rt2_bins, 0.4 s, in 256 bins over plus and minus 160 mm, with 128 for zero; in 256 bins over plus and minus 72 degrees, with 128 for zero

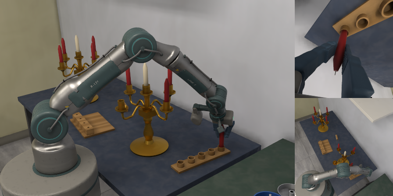R 696 -218 91, 41 23 -88, -50 86 -1, 19. Base. Camera -385 -1073 841, 58 72 -39, 77 -64 -5

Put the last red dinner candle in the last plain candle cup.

0 128 128 146 128 128 128 255 128 128 128
